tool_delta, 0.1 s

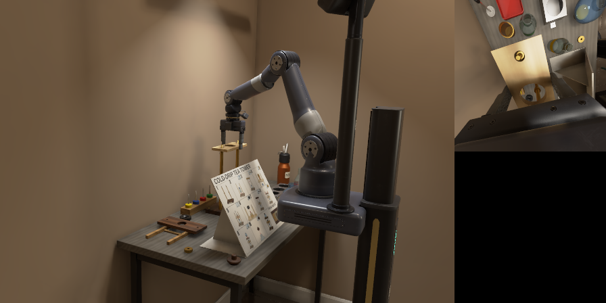R 31 309 1827, 0 100 0, 88 0 -48, 80. Base. Camera 614, 0 18 98, 100 -3 0

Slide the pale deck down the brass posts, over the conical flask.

R499500516500500500489 B500500500
